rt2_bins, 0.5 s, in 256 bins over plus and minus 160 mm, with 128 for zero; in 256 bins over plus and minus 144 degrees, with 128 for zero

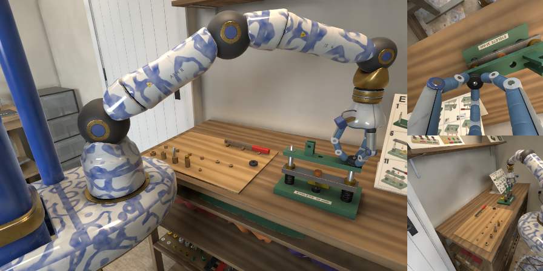R 542 -378 155, 0 1 -100, 65 76 1, 25, tips 0 -21 146, 18 10 146, -17 10 146. Base. Camera -104 -559 464, 59 72 -38, 76 -65 -6

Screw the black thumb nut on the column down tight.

0 128 128 128 128 128 74 237 128 128 128 128 128 128 128 128 128 128 128 128
